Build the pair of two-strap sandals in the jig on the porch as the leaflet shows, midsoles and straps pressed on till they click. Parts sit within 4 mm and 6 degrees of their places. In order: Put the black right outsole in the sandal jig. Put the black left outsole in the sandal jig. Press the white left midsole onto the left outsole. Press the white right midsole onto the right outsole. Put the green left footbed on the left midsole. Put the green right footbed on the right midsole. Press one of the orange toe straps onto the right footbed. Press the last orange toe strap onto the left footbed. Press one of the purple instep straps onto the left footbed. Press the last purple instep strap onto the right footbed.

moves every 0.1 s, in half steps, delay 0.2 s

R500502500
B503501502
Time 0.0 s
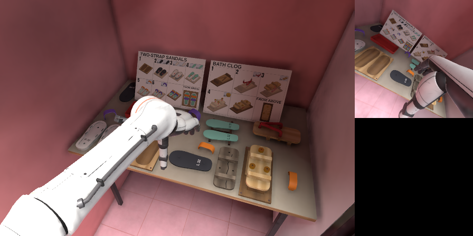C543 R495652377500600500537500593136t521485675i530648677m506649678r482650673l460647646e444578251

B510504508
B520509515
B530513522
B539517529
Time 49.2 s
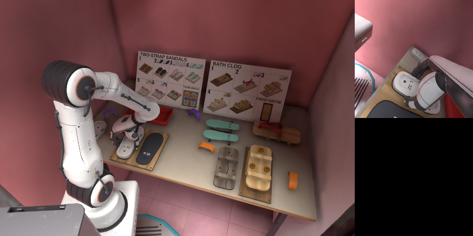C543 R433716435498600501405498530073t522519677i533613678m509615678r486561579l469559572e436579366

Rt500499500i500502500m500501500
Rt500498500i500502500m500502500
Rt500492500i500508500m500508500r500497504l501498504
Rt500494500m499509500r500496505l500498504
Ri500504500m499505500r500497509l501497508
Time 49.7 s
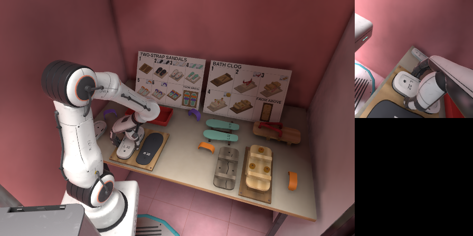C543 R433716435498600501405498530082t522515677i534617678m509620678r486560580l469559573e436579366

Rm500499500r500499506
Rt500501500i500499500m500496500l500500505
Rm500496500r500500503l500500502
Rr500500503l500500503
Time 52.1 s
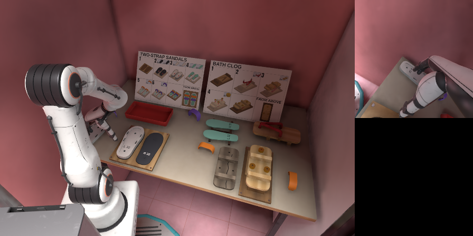C543 R394709448500600500406500534132t522490677i534643678m509642678r486557593l470556584e427578365

R460516512
R481516505502502502500
R496514501502502502500
R500508500
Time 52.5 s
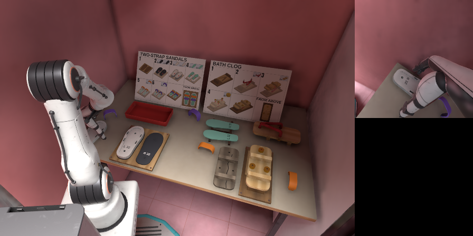C543 R382712452500600500406499535131t522490677i534643678m509642678r486557593l470556584e424579370

hold
hold
hold
R500514500
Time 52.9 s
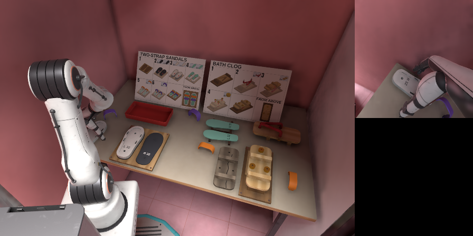C543 R381713453499600501407498535131t522490677i534643678m509642678r486557593l470556584e425579371

R498526500
R498530500
R500528500
R500522500
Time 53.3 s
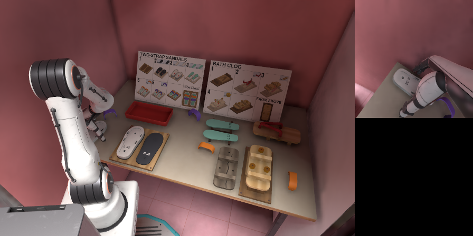C543 R381716453499600501407498535131t522490677i534643678m509642678r486557593l470556584e424580373

R500516498
R502508498
hold
hold
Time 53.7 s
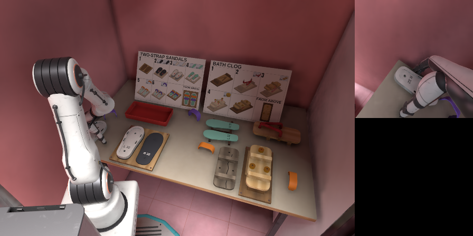C543 R381721453499600501406498535131t522490677i534643678m509642678r486557593l470556584e424581377

hold
R500502500t500505500i500496500m500495500
Rt500510500i500490500m500489500
Rt500510500i500490500m500488500
Rt500510499i500491499m500488500
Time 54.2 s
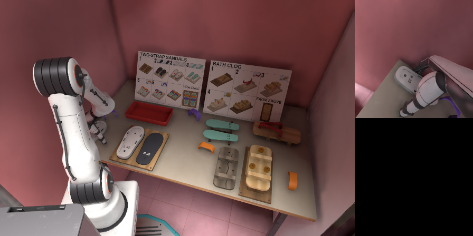C543 R381721453499600501407498535126t522493677i534640679m509640678r486557593l470556584e424581377

Rt500510500i500491500m500488500
Rt500511500i500490500m500488500
Rt500512500i500489500m500488500
Rt500510500i500490500m500488500
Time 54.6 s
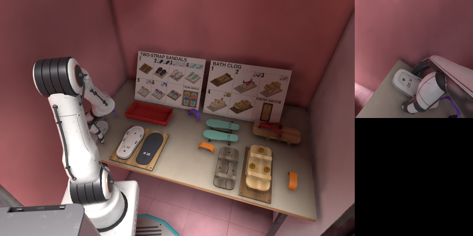C543 R381721453499600501406498535094t522508677i534625678m509622678r486557593l470556584e424581377

Rt500509500i500489500m500488500
Rt500497500i500488500m500501500
Rt500505500i500498500m500497499
Rt500522498i499494499m500489497r500500497l500500497
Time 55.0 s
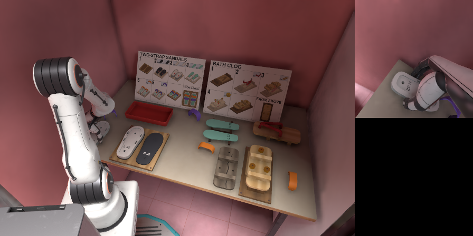C543 R381721453499600501406498535077t522514677i534613678m509613679r486557593l470556584e424581377

Rt502540494i499489498m500481496r500500496
Rt502542492i498483497m500478494r500500496l501501496
Rt502544490i499479496m499474493r500500496l501501496
Rm499473493r500500496
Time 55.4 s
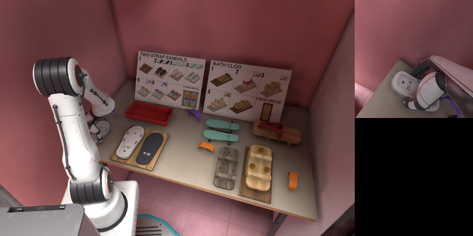C543 R381721453499600501407498535073t522518677i533611678m509614678r486557590l470556581e424581377

Rr500501496l500501497
Rr499501496l500501497
hold
R500498498m499475494r499501496l500501497
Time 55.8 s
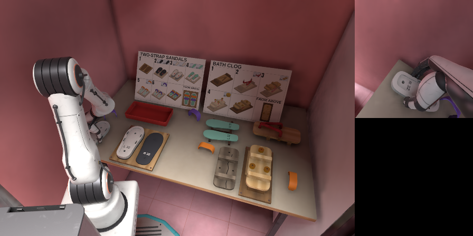C543 R381721453499600501407498535072t522518677i534610678m509613678r486558586l470558577e424581377

R500494498
R500486500r500501497l500501497
R500476500r500502498
R504464499
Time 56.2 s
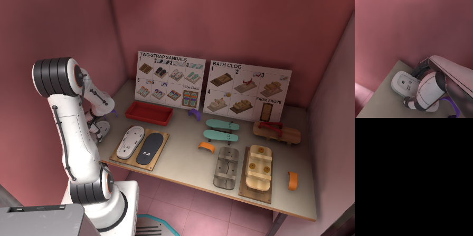C543 R381720453499600501407498535072t522518677i534610678m509613678r486558581l469559574e424581376

R508454497
R532458491
R568474478
R593490469498502500500
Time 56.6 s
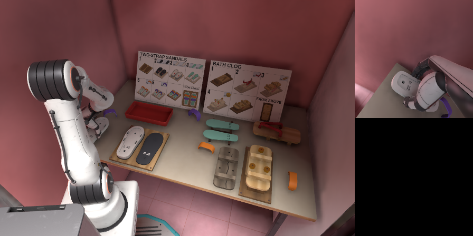C543 R383711452498600502406498535072t522518677i534610678m509613678r486560580l469559573e425579370

R598498466
R600500466
R604500465
R600502466
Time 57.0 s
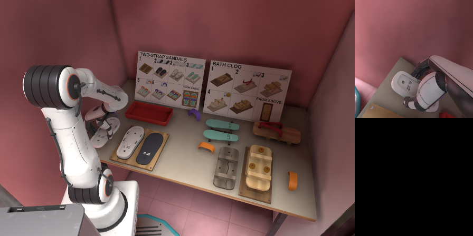C543 R405708445497600502407497536072t522518677i534610678m509613678r486560580l469559573e429577359

R600502466496502497500
R602502465
R600504466
R602506467497500495500
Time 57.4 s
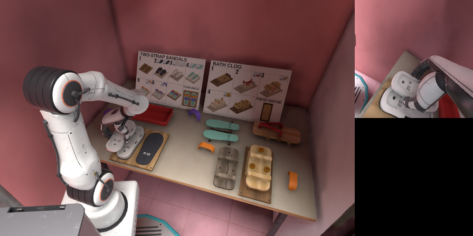C543 R427707437497600502407496537072t522518677i534610678m509613678r486560580l469559573e431577357

R602506467
R593508469
R581512473
R562516479
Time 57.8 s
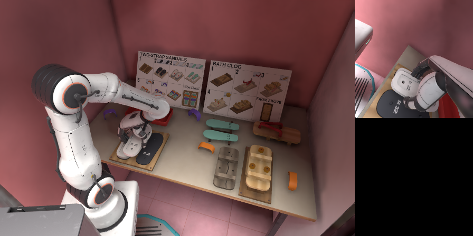C543 R449708430497600503407497538072t522518677i534610678m509613678r486560580l469559573e436578359

R536522487
R517522494
hold
R500504500
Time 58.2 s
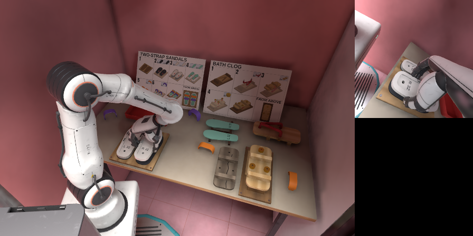C543 R458711427498600502407497538072t522518677i534610678m509613678r486560580l469559573e440578362

hold
hold
R500508498503502496500
R500516498505502497500
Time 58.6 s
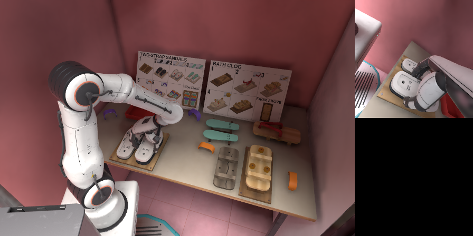C543 R458712427499600501407499538072t522518677i534610678m509613678r486560580l469559573e441579363

R498520498504500499500
R500520500
R500518500
R500518500
